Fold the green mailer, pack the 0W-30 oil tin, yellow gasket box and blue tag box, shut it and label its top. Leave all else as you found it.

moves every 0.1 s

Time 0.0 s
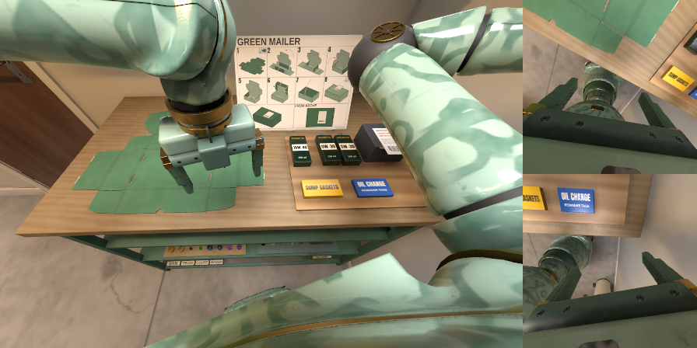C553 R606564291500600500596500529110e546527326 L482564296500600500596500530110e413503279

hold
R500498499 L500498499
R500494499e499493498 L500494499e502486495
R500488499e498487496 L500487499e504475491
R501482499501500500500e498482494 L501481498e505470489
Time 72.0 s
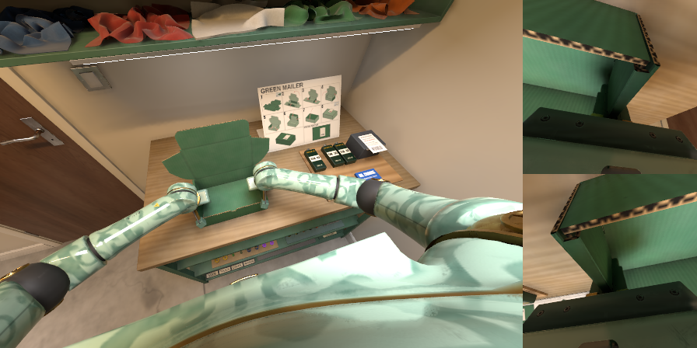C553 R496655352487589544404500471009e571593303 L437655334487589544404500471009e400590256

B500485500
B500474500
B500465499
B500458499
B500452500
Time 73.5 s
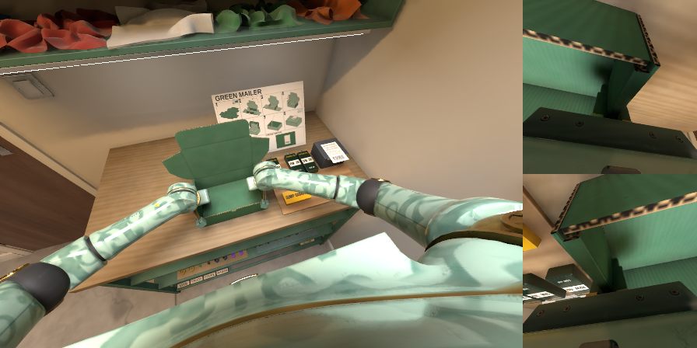C553 R496655352487589544404500471009e571593303 L437656334487589543404500471009e400590256

R500503500500500500500 L500503499500500500500
R502507500500500500526 L502506500500500500526
L501505500
hold
R500502500
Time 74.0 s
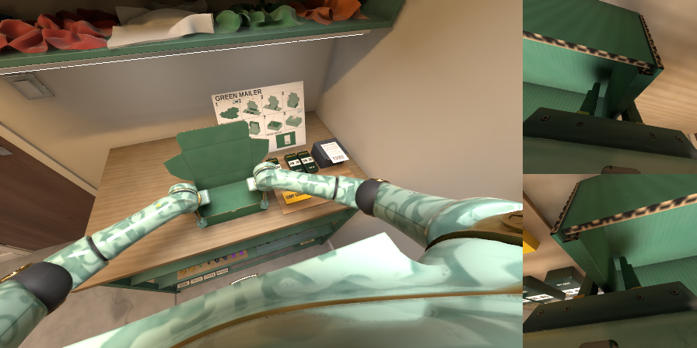C553 R496657352487589543404500471035e570594303 L437657334487589543404500471035e400590256

R501498499 L499498498
R502480493 L501480492
R505460487 L503461486500499500500
R514452484500500500500 L502458486499495497500
R524454488498500499540 L501465489497491493500
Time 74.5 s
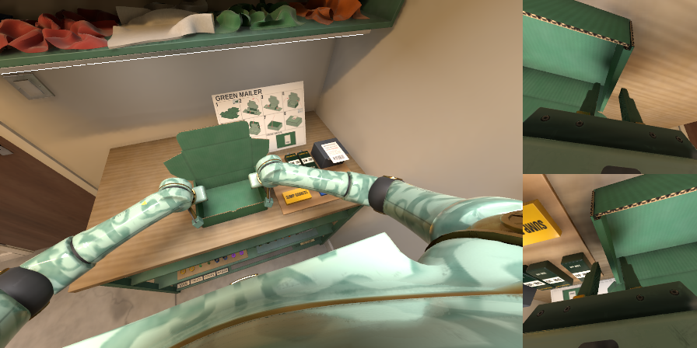C553 R501641347487589543404500471035e576592304 L438643329488590542406503467035e396588254

R536469497497500499540 L499474492495488490500
R546483508497500499540 L496478493493486489500
R547494521497500499511 L494480493493485489500
R543499533497500499500 L492480493494485489500
R535503541496500499500 L490481494494485488500
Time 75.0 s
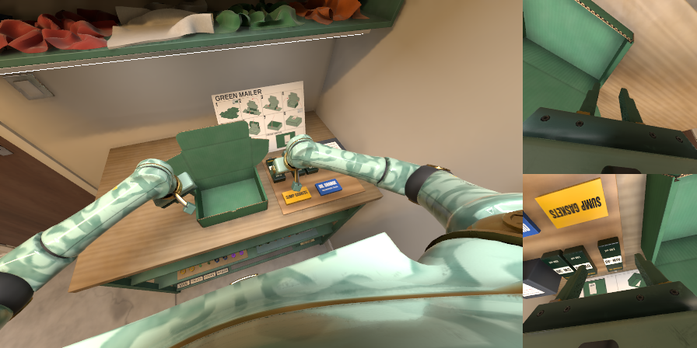C553 R523635357488592538404500471085e593582304 L435631325498595530420516443035e391584254

R530505545497500498500 L489482495493486488500
R528505547497501499500 L488483495493486488500
R527507546498501499500 L487482495494485488500
R523516539498500499500 L487482494494485488500
R518524530 L487483494494486489500
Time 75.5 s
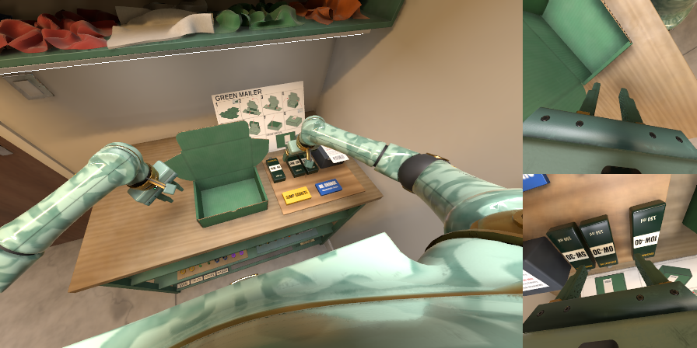C553 R536642379490594533404500471085e591578308 L429622322512597521442524422035e384578251

R511518517 L487483496494486489500
R504507506 L487482498494485488500
L487483500493485488500
R499500499500500500500 L488483503494486488500
R499500499 L490484508494486488500
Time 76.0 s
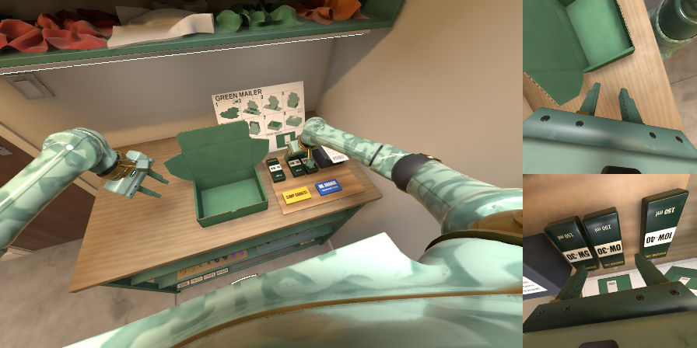C553 R538645383490594533404500471085e588579309 L422613323528595516471524407035e379572249

L491485512494486489500
L492487516494485489500
L494489517494485488500
L495490518494486488500
L495491518494486489500
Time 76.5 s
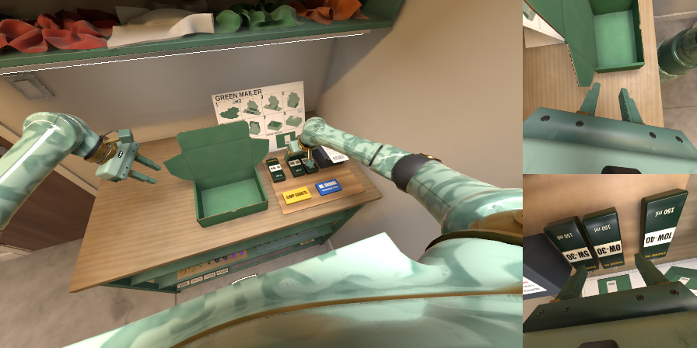C553 R538645382490594533404500471085e588579309 L419607332544589514501515401035e380569253

L495490519495485489500
L496490519495485489500
L496491517495487490500
L496493515496488491500
L497495510497492493500
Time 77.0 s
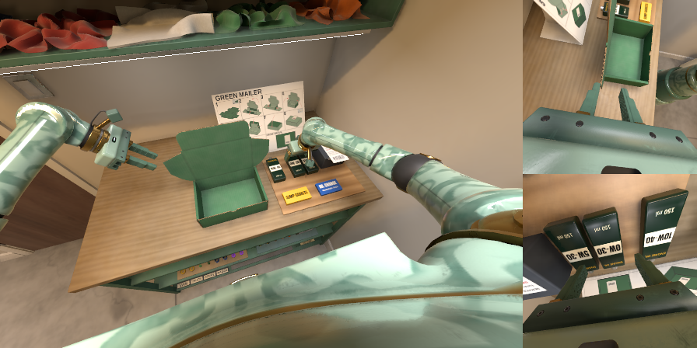C553 R538645382490594533404500471085e588579309 L416603341556581519527503404035e382567258

L499496505498496496500
L500498502500498499500
hold
hold
L499500499500500500500
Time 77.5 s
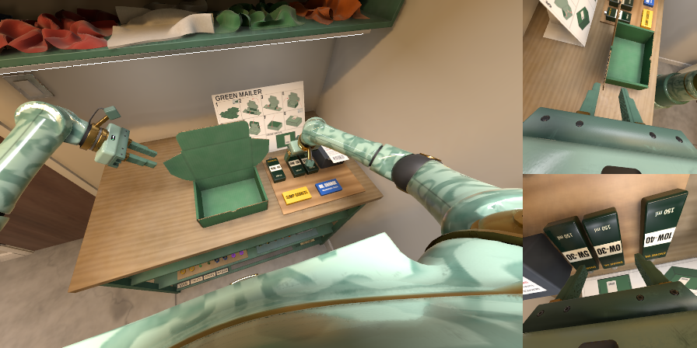C553 R538645382490594533404500471085e588579309 L416602342557580520530502405035e383567259

R500501499500500500460
R499511496500499500460
R499521493500498500460
R499522495500499500475
R500517498
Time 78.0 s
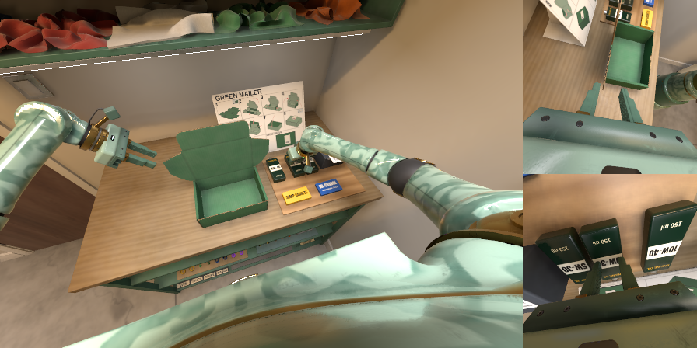C553 R537653381490594533405500470030e587581308 L416602342557580520530502405035e383567259

R500509499
R500506499
R497506498
R494506497
R490506496
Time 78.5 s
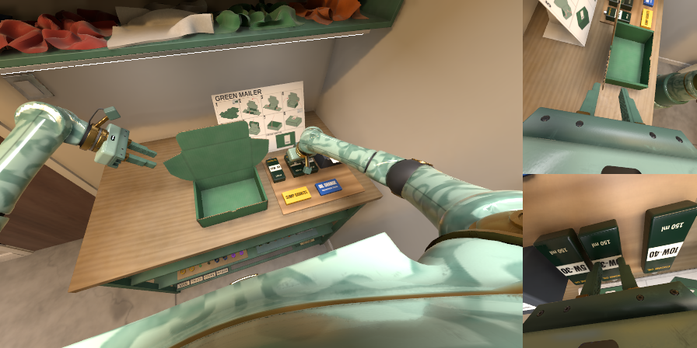C553 R536653381490594533405500470029e586582308 L416602342557580520530502405035e383567259

R488506495
R490506496
hold
R497500498
R498495498499499500540
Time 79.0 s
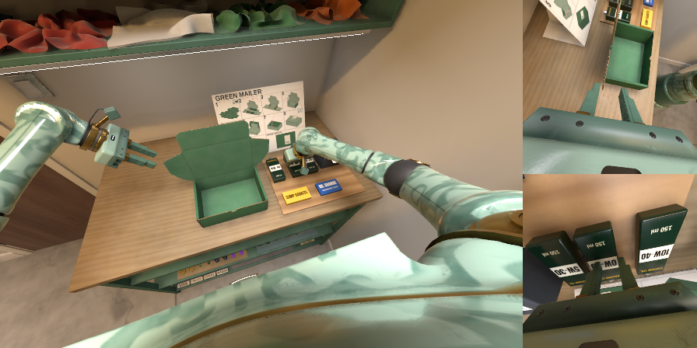C553 R534653379490594533405500470030e585582308 L416602342557580520530502405035e383567259

R499491500500500500540
R500491500500500500532
R501495499 L501499499
hold
hold
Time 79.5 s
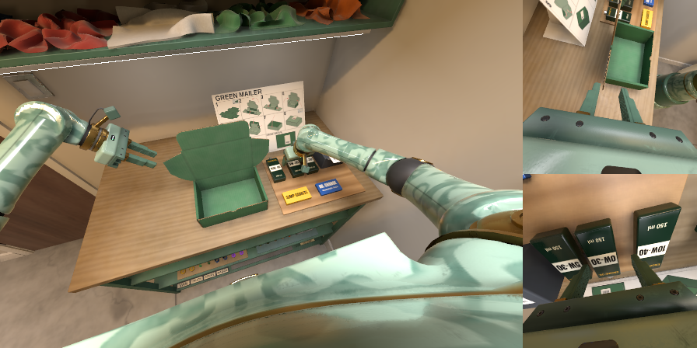C553 R534650379490594533405500469074e586581308 L416602342557580520530502405035e383567259

hold
hold
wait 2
R503501501500501500492
R505504501
R505508500500501500500
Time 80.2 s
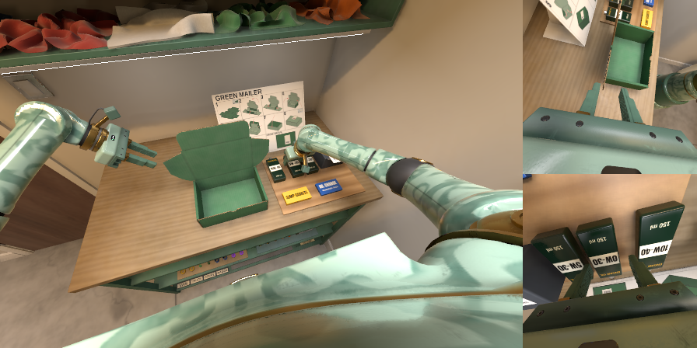C553 R535651380490594533405500470066e586581308 L416602342557580520530502405035e383567259

R503512500
R500514500
R500514499
R500509499
hold
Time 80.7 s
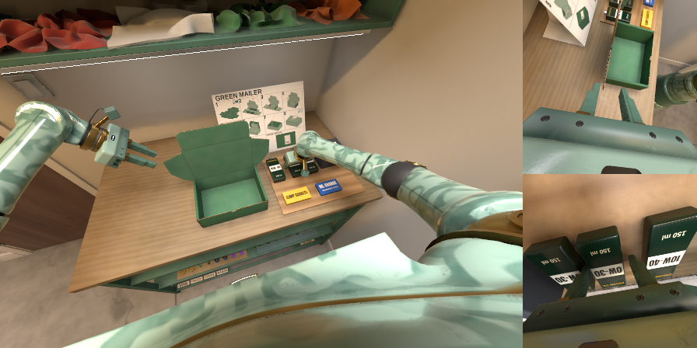C553 R536657380491594533404501471066e584583308 L416602342557580520530502405035e383567259

hold
R499500500500500500460
R500500500500500500460
R499500499500500500460
R500500499500500500490
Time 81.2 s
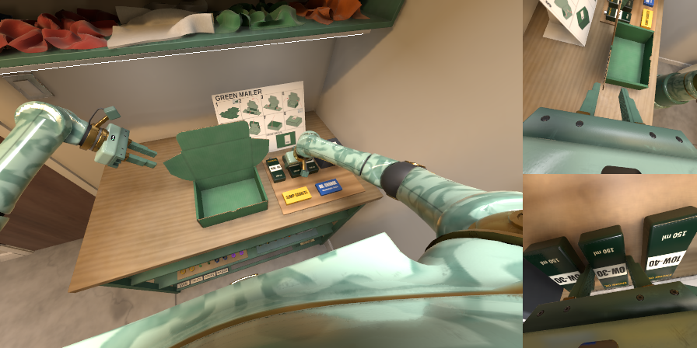C553 R535657380491594533404501471055e584583308 L416602342557580520530502405035e383567259

R500500499500500500490
R500500499500500500490
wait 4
R500478497
R499457492
R497451480
R493460467 L500499499
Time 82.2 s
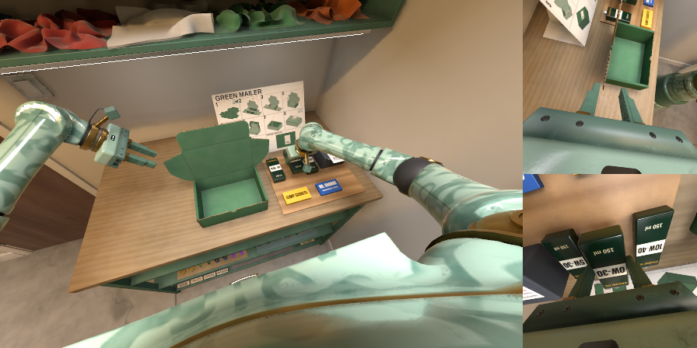C553 R535646377491594533404501471055e591579307 L416602342557580519530502405035e383567259

R486469459e518496491
R479476457
R469486461
R460494466
R454497472
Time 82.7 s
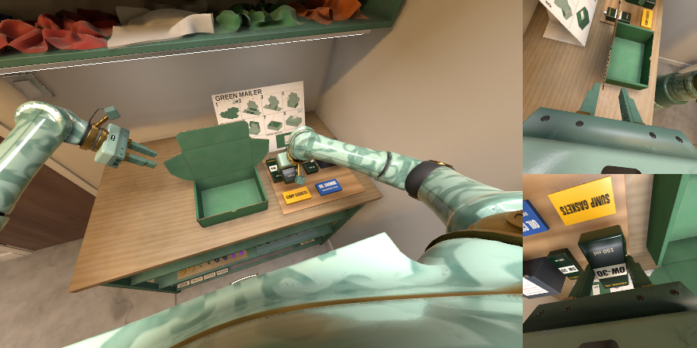C553 R524634357491594533404501471055e592580305 L416602342557580520530502405035e383567259

R450498475
R449499480
R448499483
R448498484
R448499484
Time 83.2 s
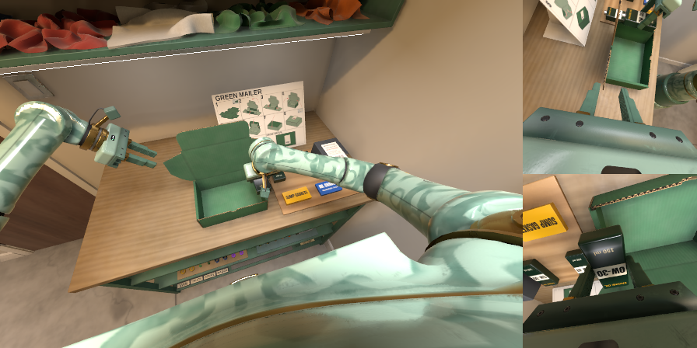C553 R495634345491594532404501471055e570587309 L416602342557580519530502405035e383567259

R448499484501500501500e451509498
R448499484
R448499484
R449499485
R455503487
